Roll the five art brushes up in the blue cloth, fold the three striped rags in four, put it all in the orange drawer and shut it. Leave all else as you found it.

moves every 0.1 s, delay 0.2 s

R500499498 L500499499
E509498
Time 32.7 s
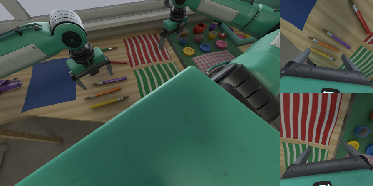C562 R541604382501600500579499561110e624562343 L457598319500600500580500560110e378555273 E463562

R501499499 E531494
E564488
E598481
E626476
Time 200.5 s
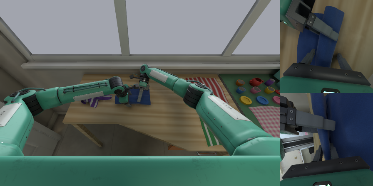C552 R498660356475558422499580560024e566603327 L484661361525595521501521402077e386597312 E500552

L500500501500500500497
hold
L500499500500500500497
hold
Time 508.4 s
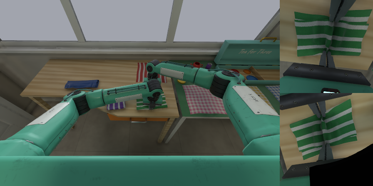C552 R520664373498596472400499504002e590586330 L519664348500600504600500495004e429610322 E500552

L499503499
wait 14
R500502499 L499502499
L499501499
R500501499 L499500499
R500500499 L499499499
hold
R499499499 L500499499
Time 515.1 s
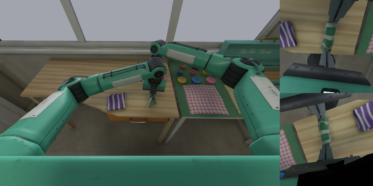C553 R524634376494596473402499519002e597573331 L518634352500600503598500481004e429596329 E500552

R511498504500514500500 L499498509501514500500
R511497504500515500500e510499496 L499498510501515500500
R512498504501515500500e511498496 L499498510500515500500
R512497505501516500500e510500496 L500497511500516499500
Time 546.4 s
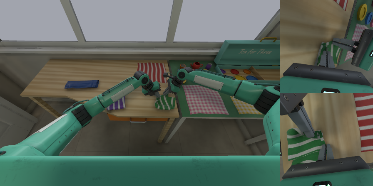C552 R544663375460591501500499600004e627587309 L533659367556583501583444495002e428623311 E500552

L501507499
L501505499
L501503499
L500501499
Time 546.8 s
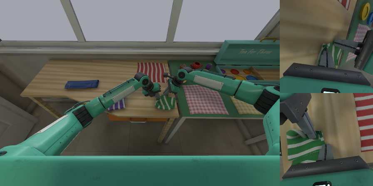C552 R544663375460591501500499600004e627587309 L534662367556583501583444495002e429624311 E500552

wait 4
L500501499
hold
hold
hold
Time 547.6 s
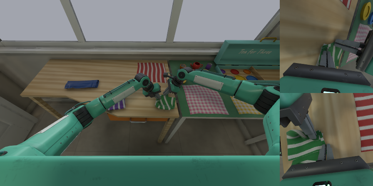C552 R544663375460591501500499600004e627587309 L534662368556583501583444495003e429624311 E500552

hold
L499500499
L498500499
L497501499
L495501500
L493500500
L491500500
L491500500
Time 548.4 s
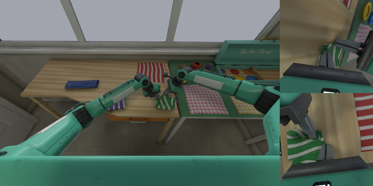C552 R544663375460591501500499600004e627587309 L532662368556583501583444495002e428625310 E500552

L490500500
R499500499500500500500 L490500500
L490501500
L490501500
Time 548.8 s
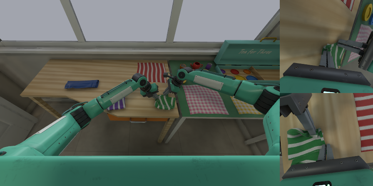C552 R544663375459591501500499600004e627587309 L529663368556583501583444495002e425625310 E500552

L490501500
L492500500
L493501499
L493501499
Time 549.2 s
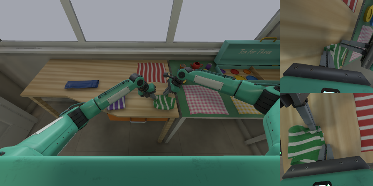C552 R544663375459591500500499600004e627587309 L526663368556583501583444495002e422625309 E500552

hold
L495501500
hold
hold
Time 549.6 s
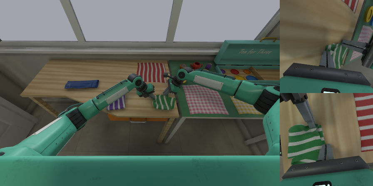C552 R544663375459591501500499600004e627587309 L524663368557582501582443495002e421625308 E500552

hold
L499499500
L500497500
L502494500
L503493499501500500510
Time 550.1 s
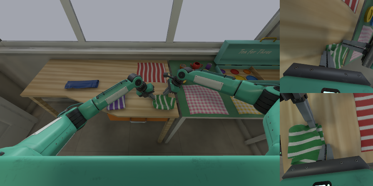C552 R544663375459591500500499600004e627587309 L524663368556583501583444495002e421625309 E500552

L503494499501500500506
L501496499
L501497499500500500504
L500497499500500500511
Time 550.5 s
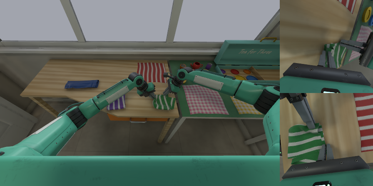C552 R544663375459591500500499600004e627587309 L525661368556583502583444495007e422625309 E500552

L500497499
L499497499
R500498498 L498495499500500501500
R502496497500500501500 L497493499500500503503
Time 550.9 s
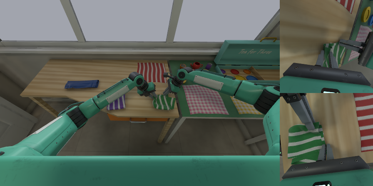C552 R544663375459591500500499600004e627587309 L525660368556583502583444495018e422624309 E500552

R504492496500500502500 L495490499500500505500
R506489494500500503500 L493487499501500508500
R508486492500500503500 L490485499501500510500
R510485492500500503500 L489484499501500511503
